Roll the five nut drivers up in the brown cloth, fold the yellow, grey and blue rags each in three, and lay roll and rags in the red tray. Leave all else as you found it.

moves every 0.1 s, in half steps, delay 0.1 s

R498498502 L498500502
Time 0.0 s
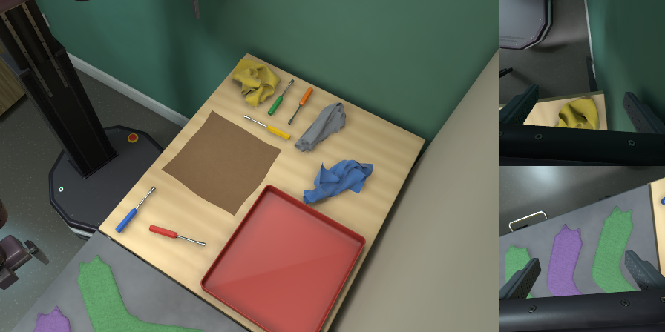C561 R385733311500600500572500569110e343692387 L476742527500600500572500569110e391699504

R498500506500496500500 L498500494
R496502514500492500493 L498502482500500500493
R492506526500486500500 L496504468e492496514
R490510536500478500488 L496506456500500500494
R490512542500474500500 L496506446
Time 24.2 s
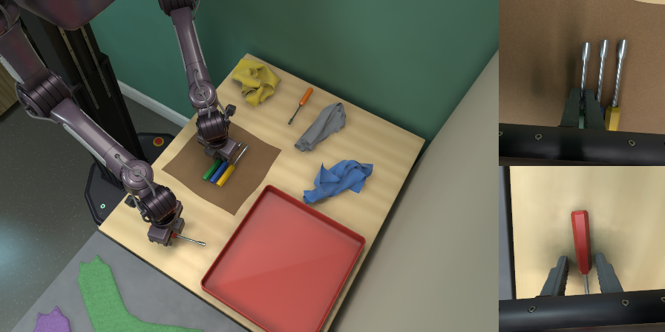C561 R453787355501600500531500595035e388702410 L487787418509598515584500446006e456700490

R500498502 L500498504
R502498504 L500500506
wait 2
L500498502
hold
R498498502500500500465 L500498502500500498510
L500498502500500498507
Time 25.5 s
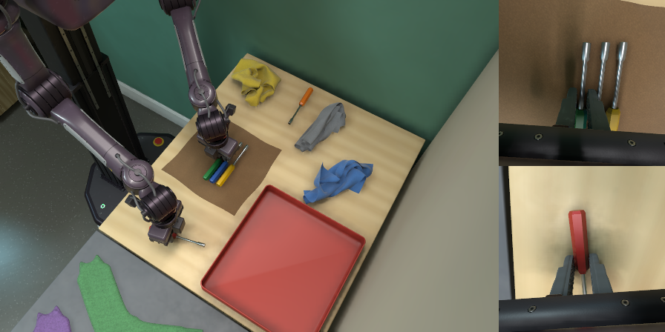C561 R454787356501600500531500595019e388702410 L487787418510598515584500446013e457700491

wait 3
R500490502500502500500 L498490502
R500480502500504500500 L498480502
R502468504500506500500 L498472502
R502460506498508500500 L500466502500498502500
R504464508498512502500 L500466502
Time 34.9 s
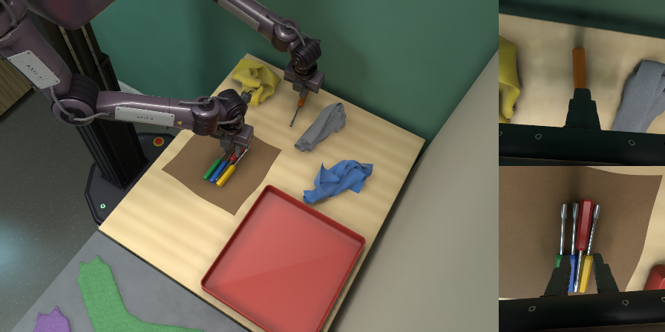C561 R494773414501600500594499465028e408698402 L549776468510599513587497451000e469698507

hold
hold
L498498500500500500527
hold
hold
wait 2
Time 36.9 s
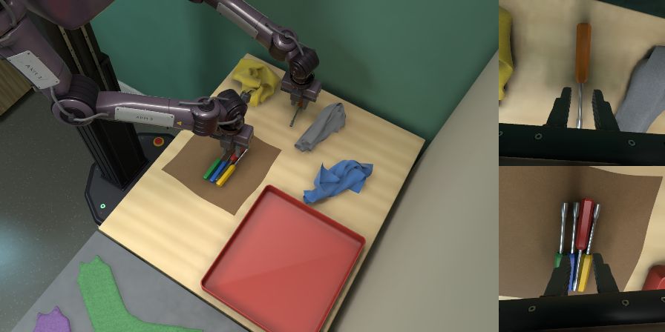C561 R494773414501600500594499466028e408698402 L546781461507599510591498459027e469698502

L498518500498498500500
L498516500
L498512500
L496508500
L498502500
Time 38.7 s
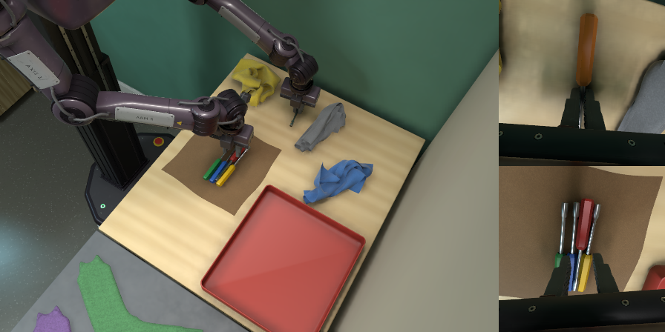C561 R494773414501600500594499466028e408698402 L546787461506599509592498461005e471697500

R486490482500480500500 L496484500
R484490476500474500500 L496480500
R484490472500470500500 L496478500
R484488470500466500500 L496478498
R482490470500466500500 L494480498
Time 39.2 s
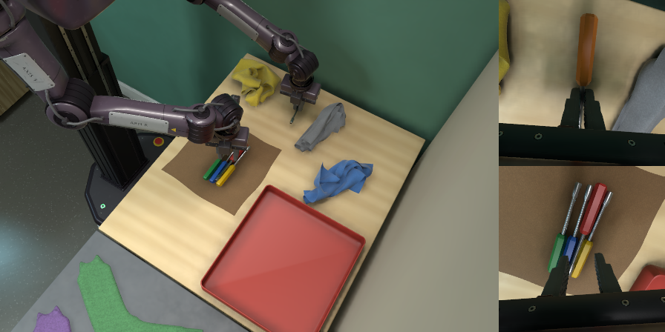C561 R491771408501600500599499489032e405698400 L545783461506599508592498461005e469698501

R484490470500466500500 L492482498
R484492470500466502500 L492486496
R484494470500466502500 L490490496502502500500
R486494468500464500500 L486490492500504500500
R486494468500464500500e506494474 L480490490
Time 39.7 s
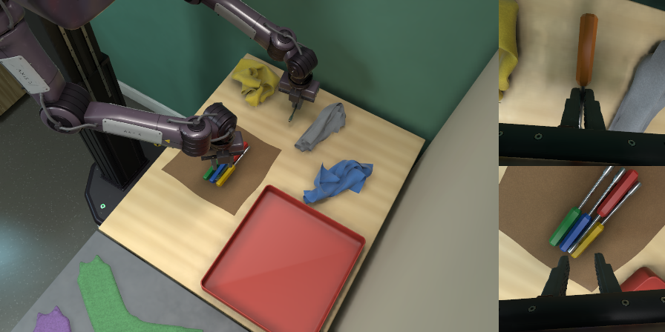C561 R487769399500600500597500522032e404698397 L544779460506599509592498460005e467698502

R486494468500464500500 L476490486500502500500
R486494466500464500500 L472490484500504500500
R486494466500466500500 L470490482500504500500
R486496466500466500500 L466492480500504502500
R488496468500464500500 L464494478
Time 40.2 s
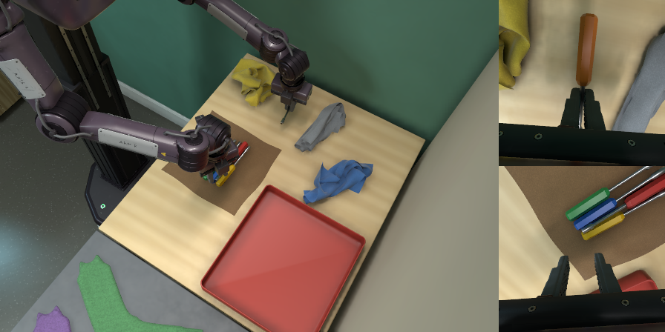C561 R484768390500600500584500554032e404697390 L537777456506599508590498457005e463700503

R490496468500464500500 L464494476500502500500
R490496470500464500500 L462494476500504500500
R492496470500464500500 L462494476
R492496474500464500500 L462496474500504502500
R492498474500466500500 L462498474
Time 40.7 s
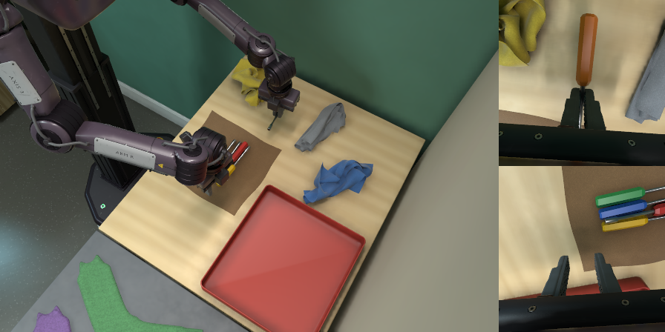C561 R482767381500600500561500579032e404695383 L527776449505600508589499455005e459701503

R494498478500466500500 L462498476500504500500
R496498480500464500500 L462498476
R496498480500464498500 L462498474498502500500
R496498482500464498500 L460498470498502502500
R498498482502464498500 L456500466498502502500
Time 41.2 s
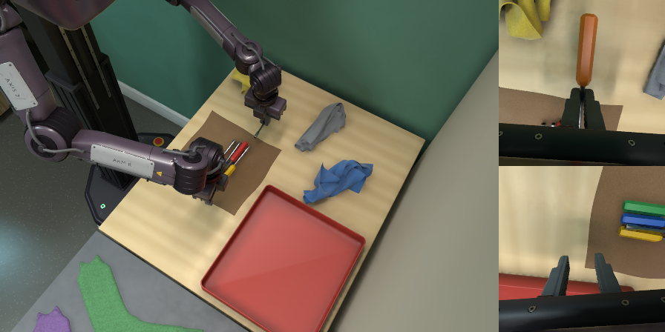C561 R481767376501600500534499594032e404691376 L518776442505600508588499452005e456701503

R496498482502466498500 L454500464
R496500482502466496500 L450500462500504500500
R498498484502464496500 L450500460
R498500484500464498500 L450500460498502500500
R498500486500464498500 L450500460498502502500
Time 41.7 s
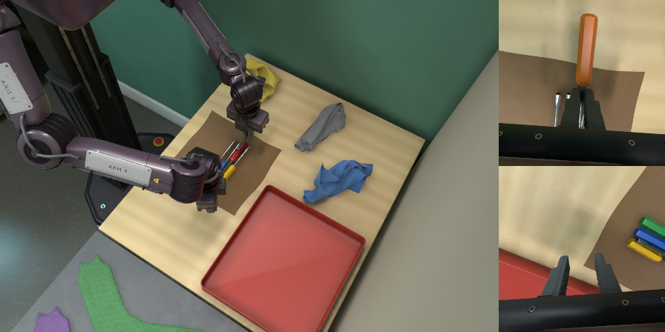C561 R481767370503600503497497600032e403688370 L505776430504600507587500450005e454701501

R500500486502466496500 L452502460
R500500486502466496500 L456502464498502500500
R500500488502464498500 L460502466498504500500
R502500490500464498500 L464502470
R502500494500464496500 L472502476498502502500
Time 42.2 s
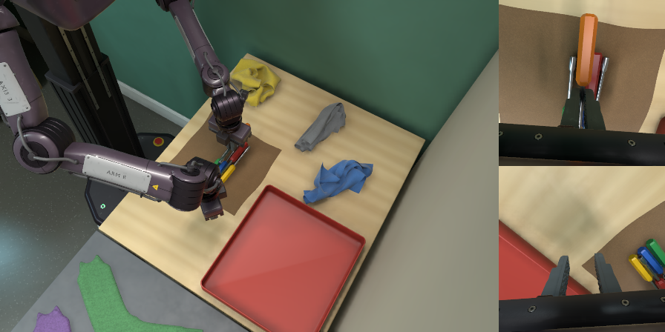C561 R481768366504600505464496593032e404685366 L493777419504600506585500448005e453701497

R504500494502464496500 L476502482498502502500
R504500496502466496500 L482504488
R506500498500466496500 L490506492
R508504500500464496500 L496512496
R510506504502466494500 L496516496
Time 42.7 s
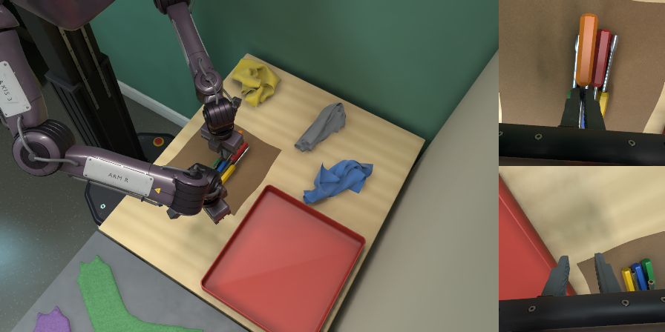C561 R483768364505600508434497575032e406682363 L488779415503600505585500447005e452701494

R510506506502468494500 L496518498
R508506506502470494500 L496518498
R508504508500476496500 L498516500
R506502506500484496500 L498510502
hold
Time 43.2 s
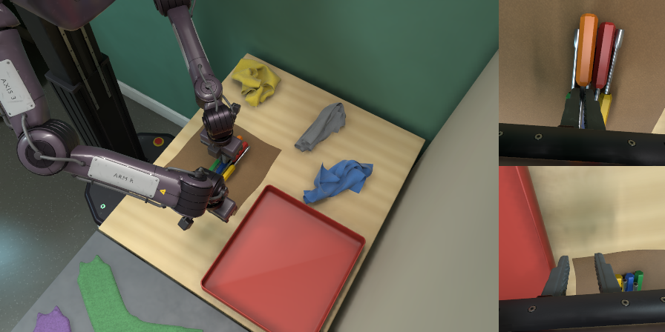C561 R486770365507599511416500555032e408681362 L488784414503600505585500447005e453700491

R498498502500498500500
hold
hold
hold
hold
R500498506
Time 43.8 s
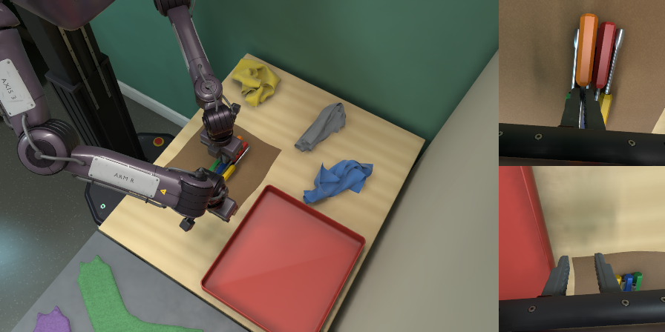C561 R486771365507599512415500553032e409680362 L488784414503600504585500447005e453700491

hold
hold
R500498504
hold
hold
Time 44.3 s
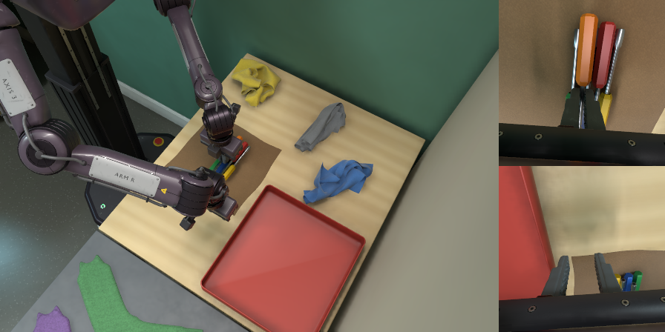C561 R486771366507599512415500553032e409681362 L487784414503600504585500447005e453700491

L500498502
L500498502500500500500
hold
hold
L498500504500500500510
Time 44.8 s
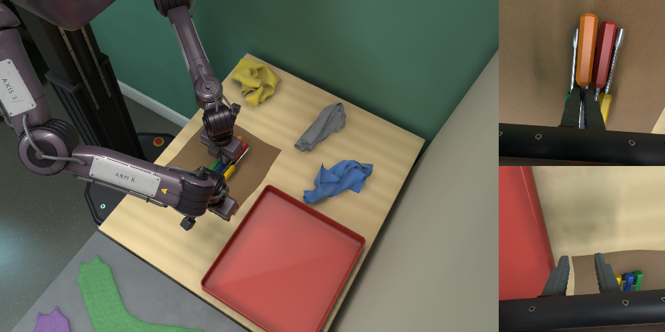C561 R486771366507599512415500553032e409681362 L488784413503600505585500447005e453700491

R498500502 L498500504500500500508
hold
hold
hold
hold
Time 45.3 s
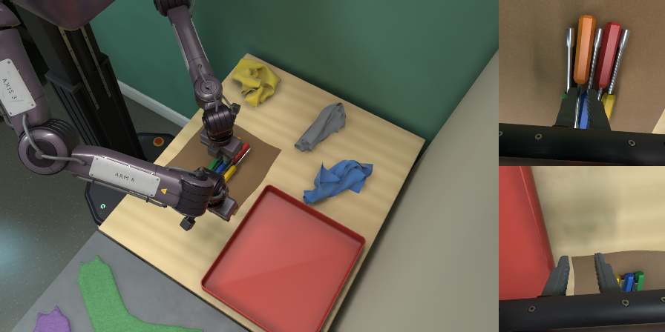C561 R486771366507599512415500553032e409681362 L487784414503600505585500447013e453700491

R502498506 L500494504
R504500508498500500500 L500488504500502500500
R504502510496500502500 L502478504
R506504512 L502470504498500500500
R508504516496502502500 L506474506
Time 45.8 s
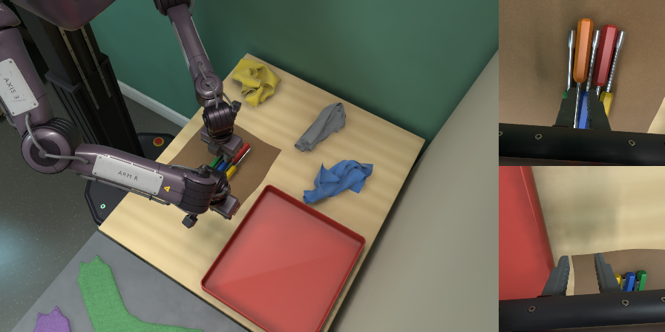C561 R487771367507599510415500553032e410681363 L488780414503600504584500446013e453701492

R510506518496502502500 L510482508498502502506
R512506518494500504500 L524488510498502502500
R512506518494500504500 L538494512498500500510
R514504520494500502500 L556496516498500500500
R512506520494500504500 L566496521498500502513
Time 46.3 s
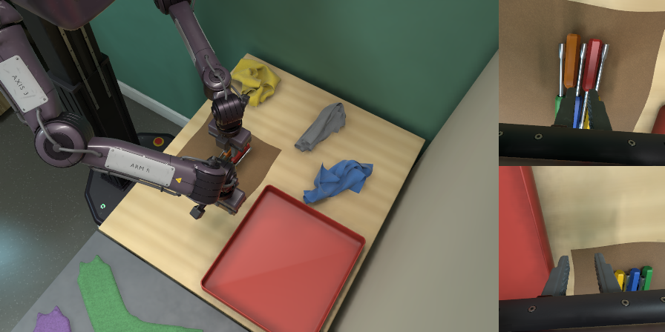C561 R490774371504600506416500554032e415681367 L495777416502600503584500446022e453701494

R512506520496500504500 L570496521
R512506520496500502500 L570496521498500500505
R510508516494500502500 L566496519498500500500
R510508516494500502500 L560498515498500500500
R510512514496500502500 L550504508498500500500
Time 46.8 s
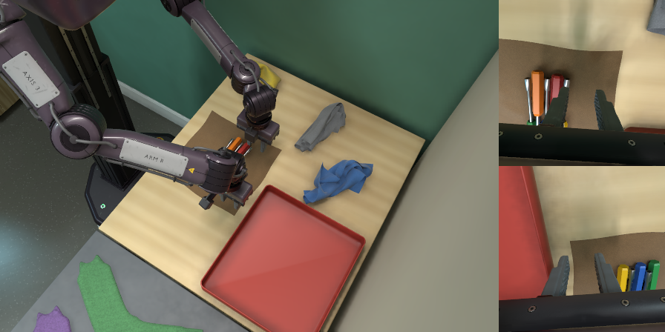C561 R494776376501600502416500554032e420681371 L512776421501600501584500446033e459699491

R508516514 L542512506
R506520512 L534524506
R502522510 L526530504
R500522506 L514528502
R498520502 L504522502
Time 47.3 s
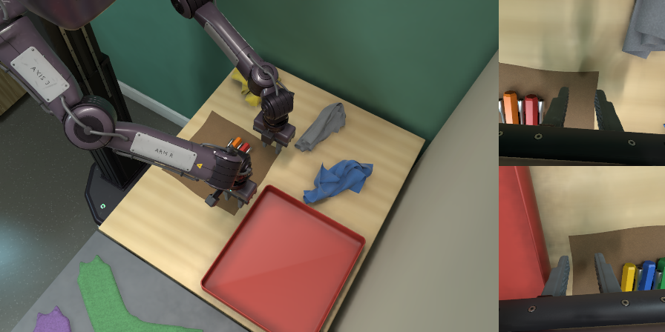C561 R496782379500600500416500554032e425681376 L524782422500600501584500446033e466697487

R498516502 L496518502
R498514502 L496516502
R498512502 L498512500
R498508500 L498506500
R498502500
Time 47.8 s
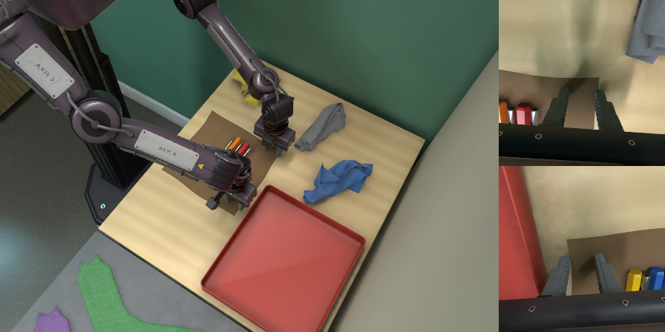C561 R496787379500600500416500554032e428680379 L524787422501600501584500446033e468695485

hold
L498498502
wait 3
R496496500
L500498502
hold
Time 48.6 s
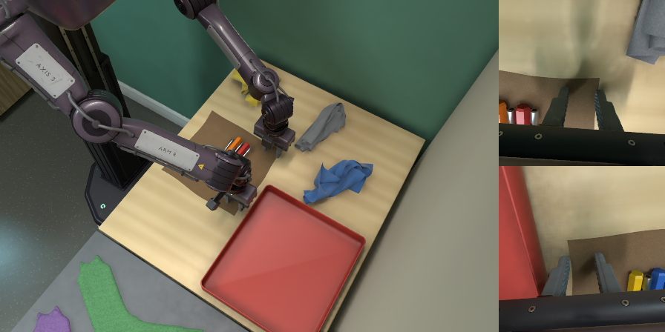C561 R496787379500600500416500554032e428680380 L524788423501600500584500446033e469695485

L498498502
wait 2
R494498502
hold
R492500502
hold
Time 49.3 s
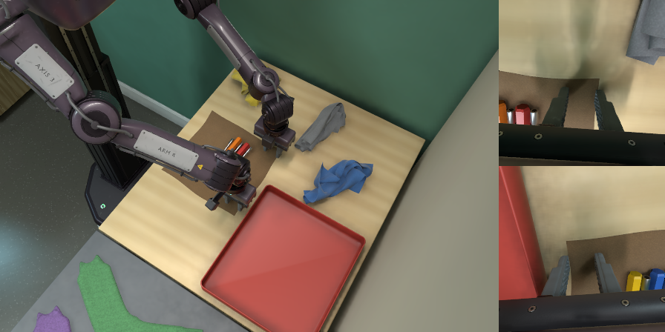C561 R496787379500600500416500554032e428681379 L524788423501600500584500446033e469695485

R492500502
R494498504
hold
R496498502
hold
hold
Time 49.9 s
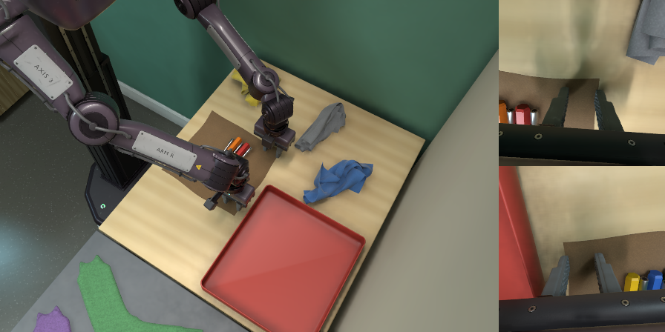C561 R495787379500600500416500554032e427681379 L524788423501600500584500446033e469695485

hold
R498500502 L498500502
R498504502 L498502502
R498504502
R496504502
L498502502
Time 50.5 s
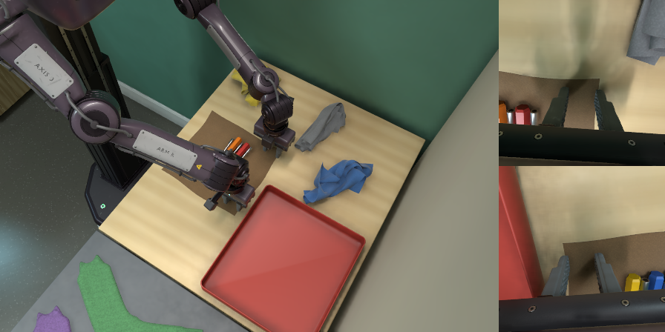C561 R495788379500600500416500554032e427681380 L524788423501600500584500446033e469695484

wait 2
R496504502500500500494 L498504502500500500494
L498502502
L498502502500500500493
L498502502500500500504
hold
R496502502
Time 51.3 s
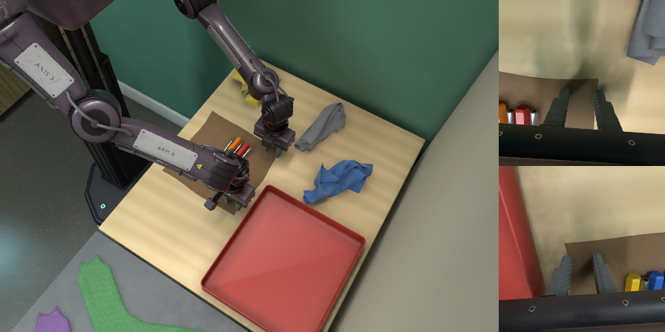C561 R495788379500600500416500554027e428681380 L524788423501600500584500446026e469695484

R496502502500500500493 L498502502500500500493
hold
R496504500
hold
hold
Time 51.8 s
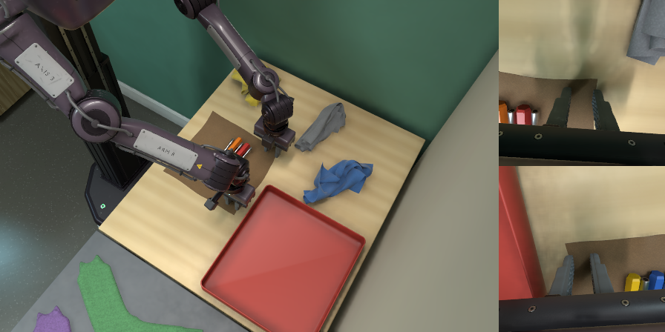C561 R495788379500600500416500554021e428681380 L524788423501600500584500446027e469695484

hold
hold
R496502502
R496502502500500500492 L498502502500500500492
hold
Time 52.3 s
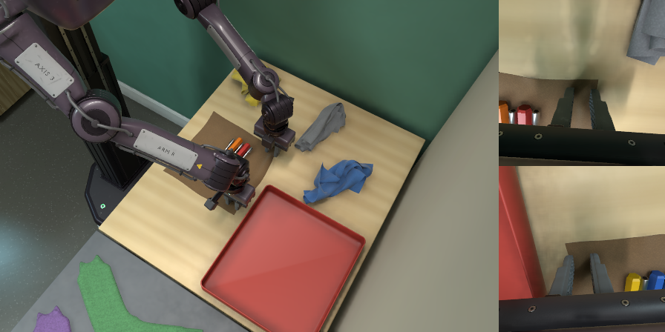C561 R495788379500600500416500554020e428681380 L524788423501600500584500446014e469695484

R496504500 L498502502
hold
hold
hold
hold
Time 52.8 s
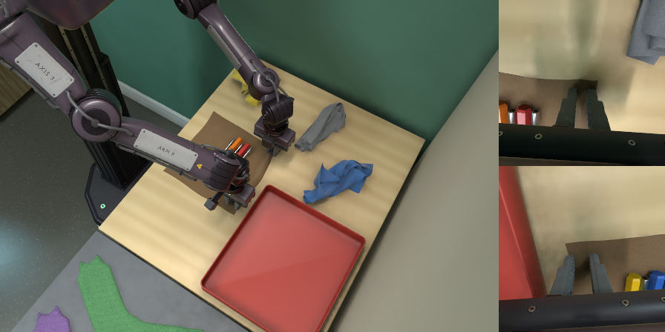C561 R495788379500600500416500554014e428681380 L524788423501600500584500446013e469695484

R494502502
R494504502500500500493 L498502502500500500494
R494504502500500500493 L498502502500500500494
L498502502500500500494
hold
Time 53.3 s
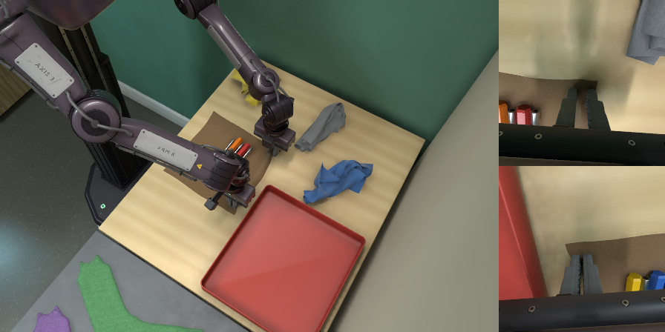C561 R495788379500600500416501554004e428681380 L524788422501600500584500446013e469695484

L498502504500500500495
L498502504
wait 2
R494506502
hold
R494504502 L498504504
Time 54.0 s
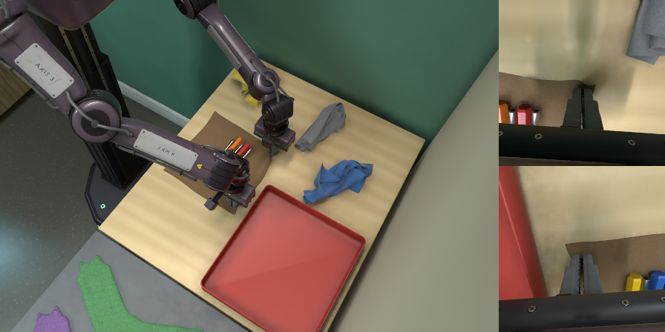C561 R495788379500600500416501554004e428681380 L524788422501600500584500446002e469695484

hold
hold
L498502504
hold
hold
hold
L498504504
hold
L498502504
hold
hold
hold
L498504504
hold
L498502504
hold
R494506502
hold
R494504502 L498504504
hold
hold
L498502504
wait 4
L498504504
hold
hold
L498502504
hold
hold
hold
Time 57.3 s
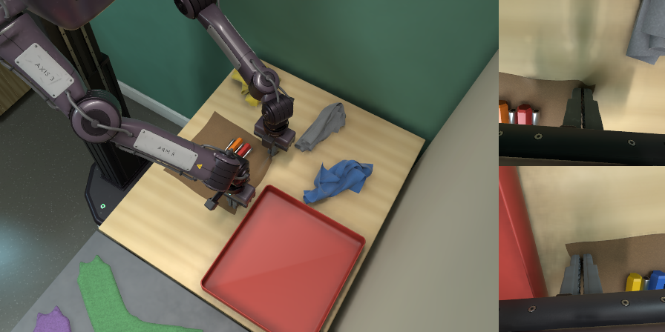C561 R495788379500600500416501554004e428681380 L524788422501600500584499446002e469695484

hold
L498504504
hold
hold
L498502504
R494506502
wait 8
R494502502 L498500504
R494500502 L498498504
R492496502500500498495 L496494504500500498500
R490490502 L496488504498498498500
R492484502498498498500 L494484504498498498500
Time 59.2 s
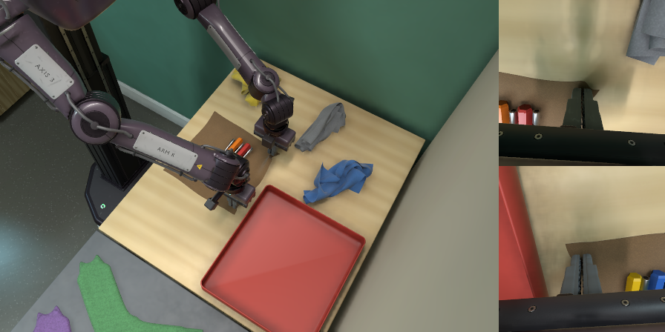C561 R495788379501600500416501554003e426682379 L524788423501600500584499446002e468696485

R494480504498498496500 L492482506498500496500
R494484504498500496500 L494484506498500496500
L496492504498500498500
hold
R500498500
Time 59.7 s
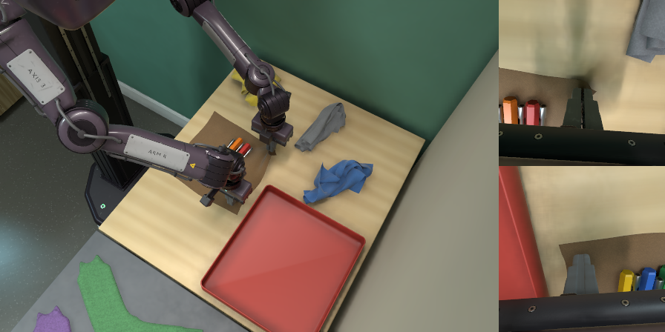C561 R494784380503600498416504553000e421683375 L523784423503600498584496447002e465697489

hold
hold
R496498502500500500510
R496498500500500500508
R496498500500500500516
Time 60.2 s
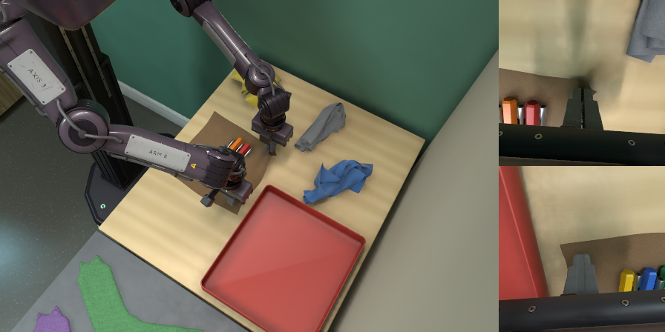C561 R494784379503600498416503553000e422683375 L523784423503600498584496446002e465697489

R496498500500500502500
R494498502500500502524
R494498502502500502500
R492500500502500502517
R496500500
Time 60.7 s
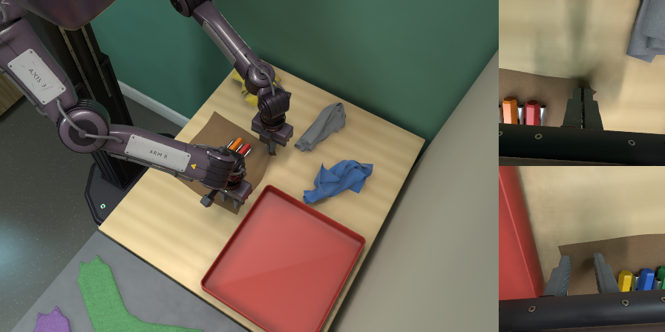C561 R493784379502600499415502553030e422683376 L523784423503600498584496446002e465697489

R496502500500500502500
R496504502
R496504502
R494506500
R496506500
